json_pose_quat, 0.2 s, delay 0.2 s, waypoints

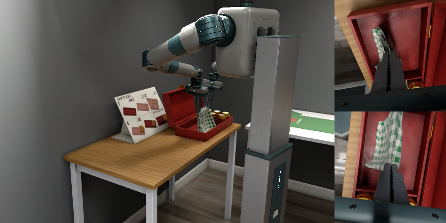R 501 -355 175, 0 29 -96, 98 19 6, 2. L 472 -214 175, 11 -28 -95, 98 19 6, 3. Base. Camera -736 1334 700, 66 -70 -26, -72 -69 1
{"right": {"position": [0.501, -0.355, 0.175], "rotation": [0.092, -0.625, -0.767, -0.115], "gripper": 0.002}, "left": {"position": [0.472, -0.214, 0.175], "rotation": [0.134, 0.631, 0.761, -0.073], "gripper": 0.003}, "base": [0.000, 0.000, 0.000]}

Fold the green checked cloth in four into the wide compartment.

{"right": {"position": [0.435, -0.367, 0.243], "rotation": [0.097, -0.624, -0.767, -0.109], "gripper": 0.000}, "left": {"position": [0.406, -0.226, 0.242], "rotation": [0.129, 0.630, 0.762, -0.075], "gripper": 0.002}}
